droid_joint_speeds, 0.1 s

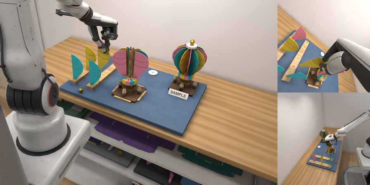R joints -11 -5 129 -66 39 57, 562 -5 1089, 2 -22 -97, 95 -29 9, 0, tips 22 56 176, 24 74 178, 9 64 89, -14 60 79, -31 60 72. Torso joints 589. Base. Camera -405 -441 1613, 78 21 -59, 30 -95 5

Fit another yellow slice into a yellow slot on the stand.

[0.23, -0.45, 0.22, 0.11, 0.17, -0.31, 1.00, 0.000, 0.000, 0.000, 0.000, 0.000, 0.000, 0.000, 0.000, 0.000, 0.000, 0.000, 0.000, 0.000, 0.000, 0.000, 0.000, 0.000, 0.000, 0.00]
